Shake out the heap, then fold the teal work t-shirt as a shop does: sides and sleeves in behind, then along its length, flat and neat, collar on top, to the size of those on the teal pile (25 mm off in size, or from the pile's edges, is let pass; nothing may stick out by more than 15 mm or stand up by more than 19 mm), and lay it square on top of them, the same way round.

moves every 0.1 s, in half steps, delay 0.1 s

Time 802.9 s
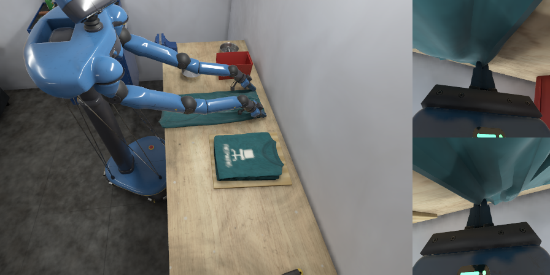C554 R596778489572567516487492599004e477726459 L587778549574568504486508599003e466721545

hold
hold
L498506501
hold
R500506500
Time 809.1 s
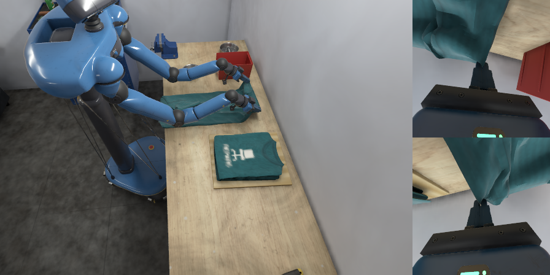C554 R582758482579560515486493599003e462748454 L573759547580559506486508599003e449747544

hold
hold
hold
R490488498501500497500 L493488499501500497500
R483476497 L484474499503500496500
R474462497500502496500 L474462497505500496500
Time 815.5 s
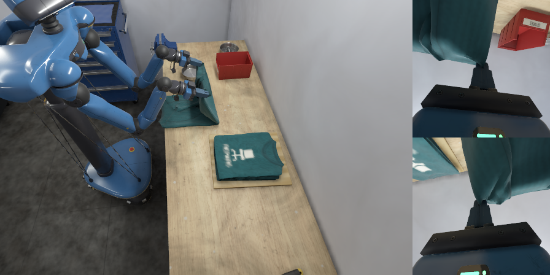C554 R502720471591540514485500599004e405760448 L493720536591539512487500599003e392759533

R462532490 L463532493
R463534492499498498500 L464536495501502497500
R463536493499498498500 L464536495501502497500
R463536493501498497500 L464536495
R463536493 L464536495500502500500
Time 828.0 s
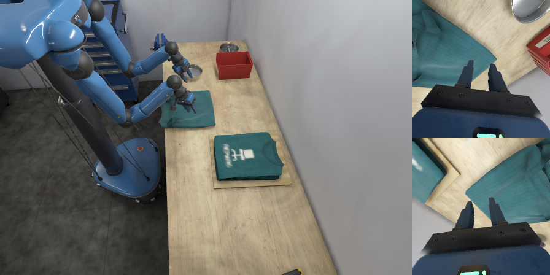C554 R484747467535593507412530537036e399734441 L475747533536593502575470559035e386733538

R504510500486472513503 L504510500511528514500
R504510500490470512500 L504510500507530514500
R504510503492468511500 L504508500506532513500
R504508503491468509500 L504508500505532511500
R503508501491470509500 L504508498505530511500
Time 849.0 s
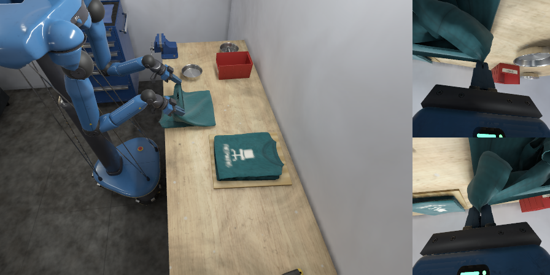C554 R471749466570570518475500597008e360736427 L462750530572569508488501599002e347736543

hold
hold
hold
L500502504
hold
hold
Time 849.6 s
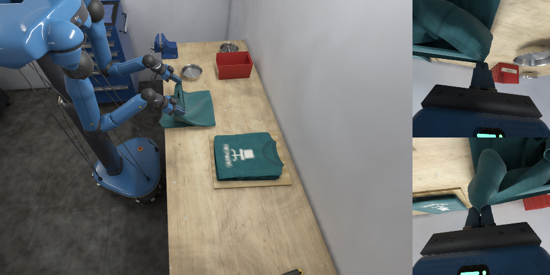C554 R471749466570569516478499598008e361736427 L462749530572569508487502599002e348737543

hold
R506490499499502498500 L506488504504498498500
R517478503499504494500 L518476505504498494500
R528464507500504491500 L529464506505500491500
R537454507499506489500 L537454507505500488500
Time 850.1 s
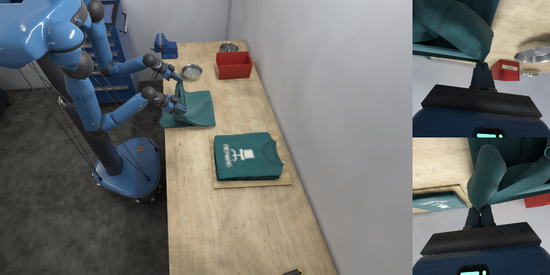C554 R474745467573567515480500598008e362736428 L465745531574567510486501599002e350737543

R541450507498508487500 L541448507505500487500
R542450508500508487500 L543450506505500487500
R544452508500506487500 L544450508505500487500
R545452505500506487500 L546452507505498487500
R546454504502504486500 L546454509505498487500
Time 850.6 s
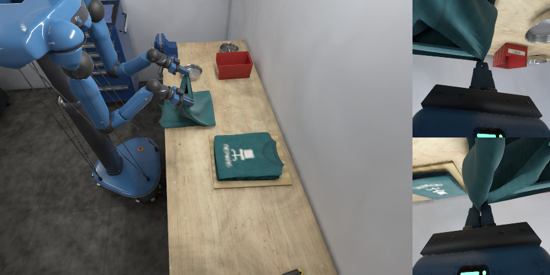C554 R485732469581557511486501599008e373737432 L477732532581557511487500599002e360737540

R549456505502502486500 L548454508504500485500
R551456504501500484500 L549456509504500485500
R551458504501500484500 L551458509504500485500
R552460506501500484500 L553458508503500483500
R551460504500500487500 L551460509502500486500
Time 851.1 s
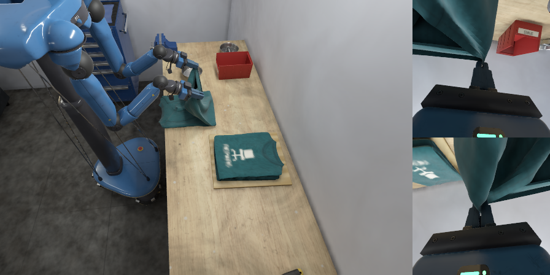C554 R499720471588545512487500599008e384737437 L490720534588545513486499599002e371737538

R544468503499500489500 L542468508503500488500
R532478502500500491500 L529478506502500490500
R515488499 L515488504
hold
R499500498
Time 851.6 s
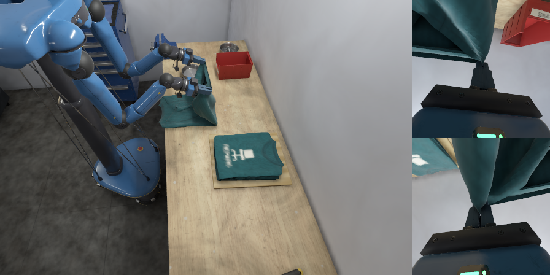C554 R507714472592538512487500599008e392736440 L499714535592538512487500599002e379735537

hold
hold
hold
hold
hold
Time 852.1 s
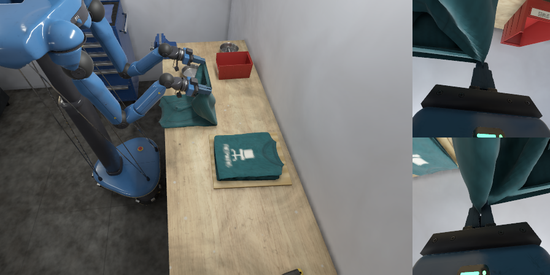C554 R507714472592538512487500599008e392736440 L499714535592538512487500599002e379735537

B502500500
B508500500
B516500500
B523500500
B528500500
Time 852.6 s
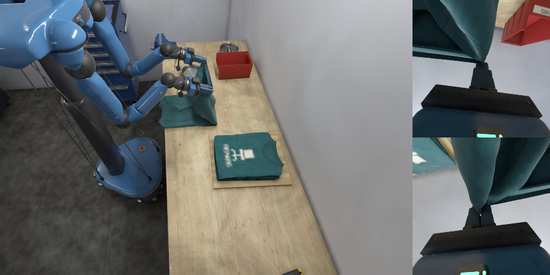C554 R511713473592538512487500599008e395736441 L502713535592537513487500599002e382735538

R508506498 B530500500
B530500500
B527500500
B521500500
B514500500
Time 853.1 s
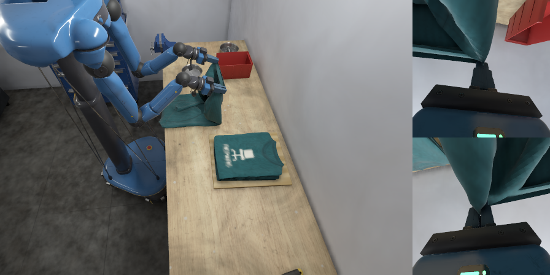C554 R528714476592538512487500599008e411736443 L520714538592538512487500599002e398735540

hold
hold
R494498496499500498500
hold
hold
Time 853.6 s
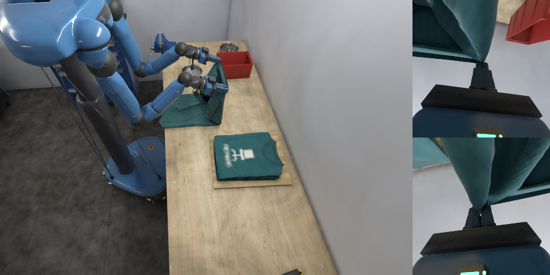C554 R529714476592537512486500599008e414736443 L521713538592537512487500599002e401735541

hold
R503502501500500500500 L503502501
hold
hold
hold
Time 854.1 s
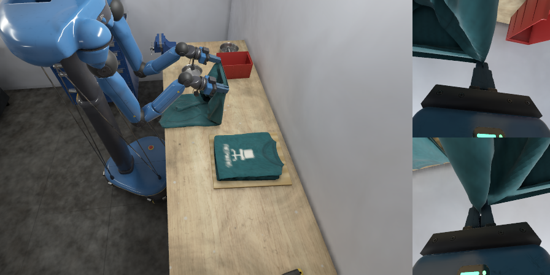C554 R530714476592537513486500599008e414736443 L521714538592538513487500599002e401735541

L498498501500500500500
R501500497
Re508508503 Le506508499
Re512516505 Le511516499
Re514518506 Le513518498
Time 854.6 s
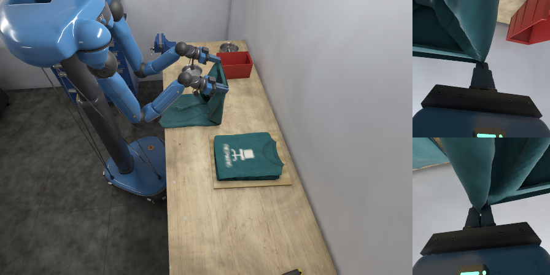C554 R529714476592537513486500599008e414736443 L521714538592538512487500599002e402736541

Re517520507 Le516520497
R499496498e520524508 Le519524498
Re522526509 Le522526496
Re525528510 L501498502e525528497
Re528530511 Le529530495
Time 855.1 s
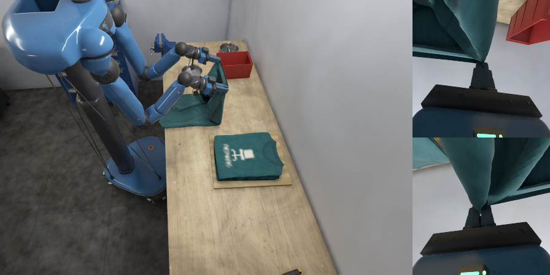C554 R529714476592537513486500599008e418743445 L521714538592538512487500599002e406742540

R502500499e530532512 Le531530496
Re533530513 Le531530496
Re533530513 Le531530496
Re533528513 Le533528495
Re533526513 Le533526495
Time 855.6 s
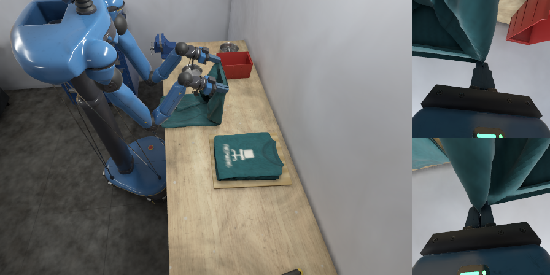C554 R529714476592537513486500599008e426751448 L521714538592538512487500599002e414751539

Re533526513 Le533526495
Re534524515 Le533524495
Re533524513 Le533524495
Re530520512 Le531520496
Re528516511 Le527516496
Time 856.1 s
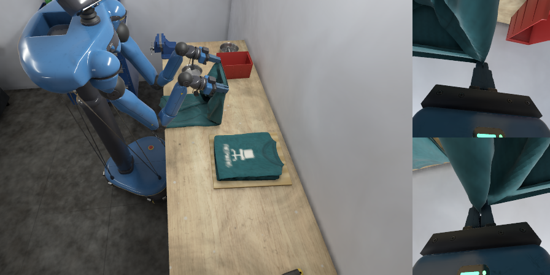C554 R529714476592537513486500599008e435759452 L521714538592538512487500599002e423758537

Re522512509 Le521514497
R499500498e516510506 L498500501e516510497
Re512508505 Le511508499
hold
hold
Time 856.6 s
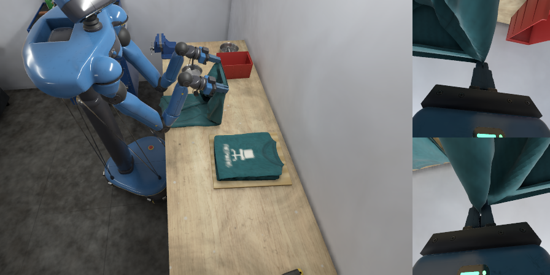C554 R529714476592537513486500599008e440762454 L521713538592538512487500599002e429761536

hold
hold
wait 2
R513506500498500501500 L513506505
R530512501497500504500 L529512506501500502500
R546516502498500505500 L546518507500500504500
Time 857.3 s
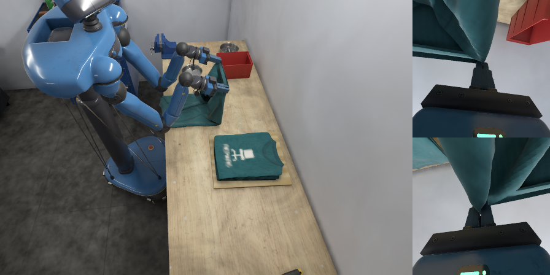C554 R531714476592538513487500599008e441762454 L523714538592538512487500599002e429761537

R555522504498500505500 L555524509501500506500
R560528504498500505500 L557528508501500506500
R558530505498500505500 L557530508501498506500
R554530505498500505500 L555530509500498504500
R551532504498500505500 L551534509500500504500
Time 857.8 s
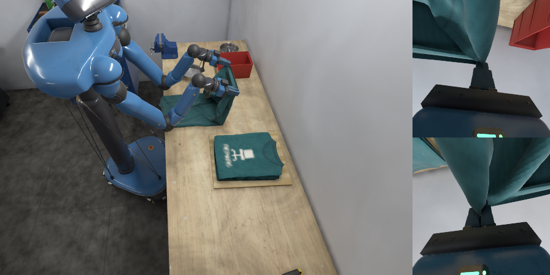C554 R546721478590543512487500599008e446759454 L538721540589543512486500599002e434758538

R551538504496500506500 L549538509501500506500
R549542505497500508500 L548542508499500507500
R546546504499500507500 L546546509499500507500
R546548502499500507500 L545548509501500506500
R546548502499500507500 L544548508501500506500
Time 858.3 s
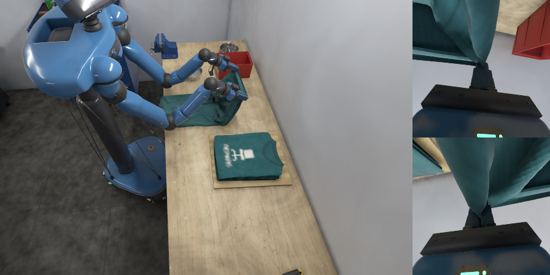C554 R559732480586549511487500599008e451756454 L552732541587549512487500599002e439755539

R543548501498500505500 L544548508499500507500
R543550501496500506500 L542550508499500507500
R544550503497500508500 L542550508499500507500
R542550504499500507500 L542548508501500506500
R541550502499500507500 L540550509502500508500
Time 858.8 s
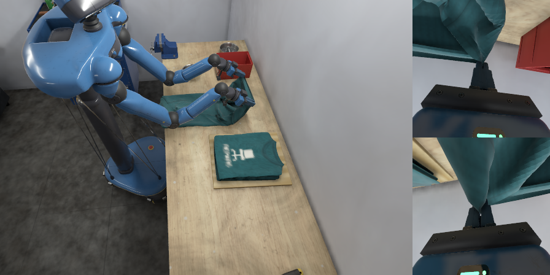C554 R572746481583555511487501599008e455752455 L564745543583554511487500599002e443751540

R540550500499500507500 L539552508500500509500
R541550502499500507500 L539552508499500507500
R539552503497500508500 L540552509499500507500
R538550501497500508500 L538552510499498507500
R540552500499500507500 L537550508501498506500
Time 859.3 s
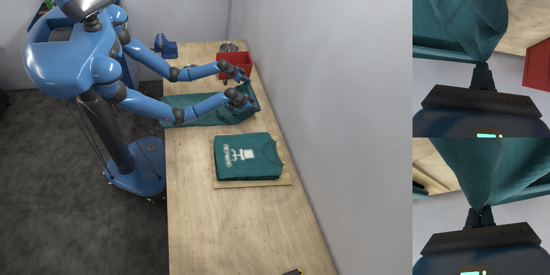C554 R583759483579560510487501599008e462746456 L575759545579560510487500599002e450744541

R540552500499500507500 L539550508501500506500
R540550500498500505500 L539552508501500506500
R538548499498500505500 L537550508501500506500
R529540499 L530540507500500504500
R521528498499500503500 L521528506499500503500
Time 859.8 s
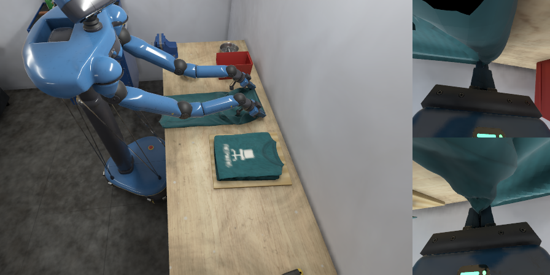C554 R594773484575565510487501599008e471734457 L586773546576565511487499599002e460730542

R510516497 L506516504
R503504496 L499504503
L497502504
hold
hold
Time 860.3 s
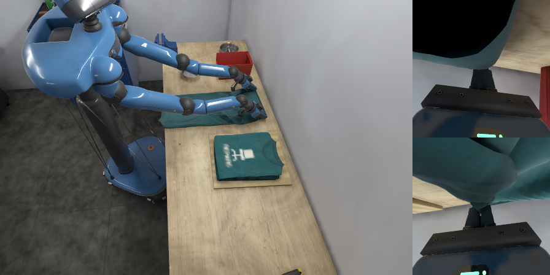C554 R596776484575565510487501599008e475728458 L588775546575565510487500599002e465721542

hold
hold
R505500497 L503502505e512480501
R513500498500500500511 L506502504501500502512e517458503
Le512466501
Le501488502
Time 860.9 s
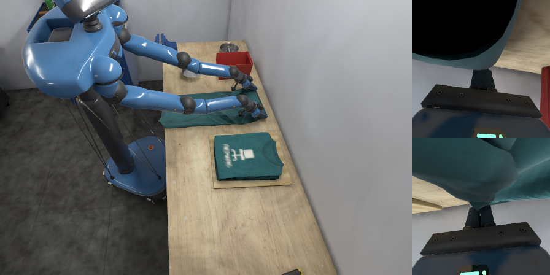C554 R597776485575565510487501599008e477725458 L588775546575565510487500599002e467716542

hold
hold
L498498501
hold
hold
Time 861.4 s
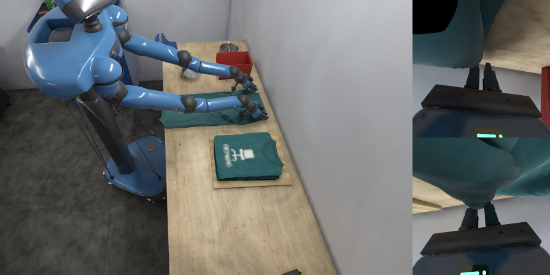C554 R597776484575565510487501599019e477724458 L589776547575566510487499599014e468715542

L500500500
hold
hold
hold
hold
hold
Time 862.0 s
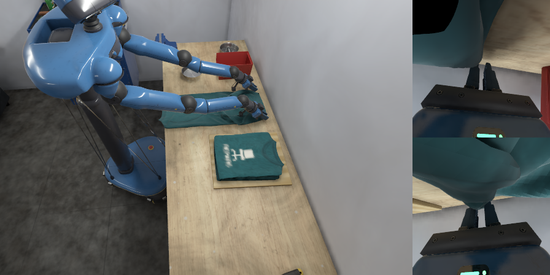C554 R597776484575565510487501599019e477724458 L589776547575566510487499599014e468714542

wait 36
R500498500500500500505 L500498500500500500505
hold
hold
hold
hold
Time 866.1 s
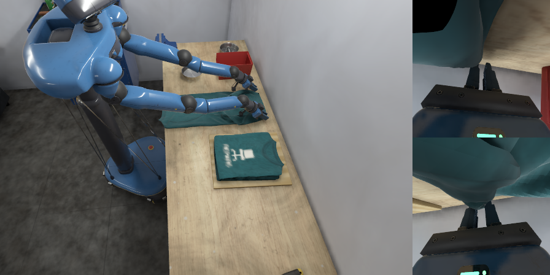C554 R597776484575566510487501599024e477724458 L589776547575566510487499599019e468714542

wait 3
R500498500 L500498500
R500484500 L500486500
R498468501 L498468501
R496446500 L496446500
R493434499 L495432498
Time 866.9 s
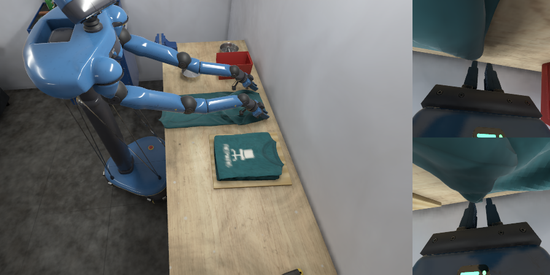C554 R598772484575566510487501599024e477725458 L589773547574566510487499599019e466719542

R495454498 L495454498
R497486499
L500500500
hold
hold
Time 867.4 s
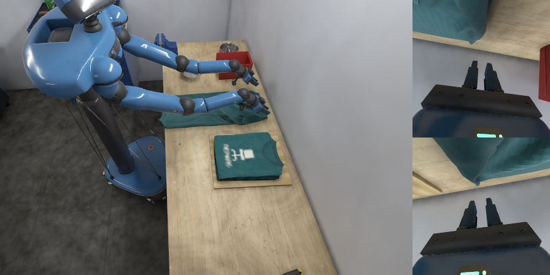C554 R596763484575566510487501599024e475728458 L588763547575566510487499599019e464724542

hold
hold
R497498499 L497496499
hold
hold
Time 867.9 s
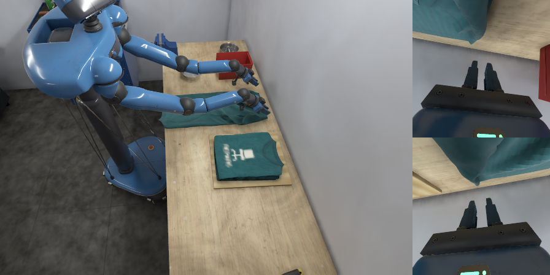C554 R596763484575566510487501599024e475728458 L588763547575566510487499599019e464724542

R500498500
hold
hold
R488480499499500503500 L490480498500500500503
R478460500500500504503 L479460497499500503507
R462442501501500506500 L463444493498500505500
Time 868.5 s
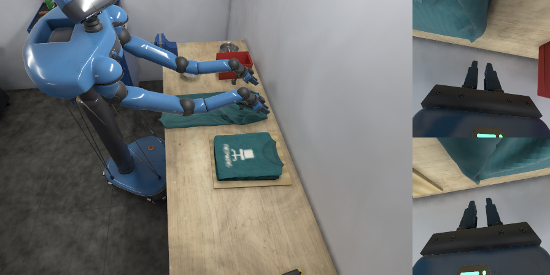C554 R595760484574567509487501599024e475729458 L586760546574566510487499599019e463726542

R450434498500500509507 L453436490497500508512
R441442498499500512500 L443442488498500510500
R435456498500500513506 L438456486499500512506
R428466497498500514500 L430468485499500516500
R420474497497500517507 L423474484498500519507
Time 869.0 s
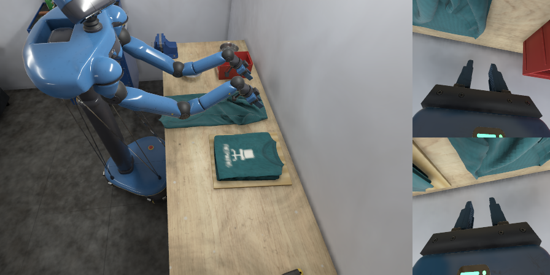C554 R578745483567574509487500599037e469737458 L570745543567574509487500599037e457735541

R413480496497500517500 L415480481497500517500
R409484495497500517503 L413484480497500517503
R420490497498500514500 L422490482498500514500
R443496497499502512500 L442496486499500512500
R470502499 L470502493
